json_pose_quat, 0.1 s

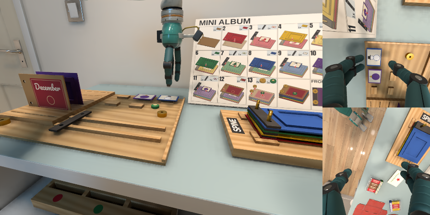R 422 -194 1030, 0 0 -100, 76 66 0, 113, tips 0 -66 145, 12 64 147, -12 65 147. L 595 246 943, 1 -1 -100, -96 -27 -1, 55, tips 0 37 146, 12 -36 147, -12 -35 147. Base. Head 30 21. Camera 185 46 1020, 81 47 -36, 50 -87 0
{"right": {"position": [0.422, -0.194, 1.030], "rotation": [0.001, 0.415, 0.910, 0.001], "gripper": 0.113, "thumb": [0.000, -0.066, 0.145], "index": [0.012, 0.064, 0.147], "middle": [-0.012, 0.065, 0.147]}, "left": {"position": [0.595, 0.246, 0.943], "rotation": [0.001, -0.797, 0.605, -0.008], "gripper": 0.055, "thumb": [0.000, 0.037, 0.146], "index": [0.012, -0.036, 0.147], "middle": [-0.012, -0.035, 0.147]}, "base": [0.000, 0.000, 0.000], "head": [0.523, 0.365]}

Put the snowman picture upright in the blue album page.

{"right": {"index": [0.012, 0.065, 0.147]}, "left": {"position": [0.595, 0.247, 0.941], "gripper": 0.056, "middle": [-0.012, -0.036, 0.147]}, "head": [0.524, 0.364]}
